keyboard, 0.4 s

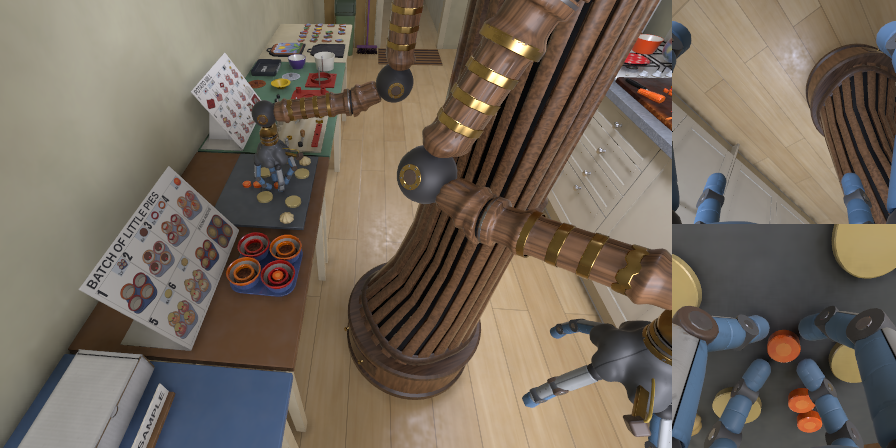R -235 808 1004, 1 100 0, -91 1 -42, 45, tips 0 -32 179, 32 0 179, 0 32 179, -32 0 179. L 430 618 193, 0 100 0, -100 0 -10, 195, tips 0 110 179, 110 0 179, 0 -110 179, -110 0 179. Base. Camera 841, -1 72 70, 100 1 0

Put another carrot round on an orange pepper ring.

R> f2 x4 thumb 0 3 0 index -3 1 0 middle 0 -4 0 ring 3 1 0
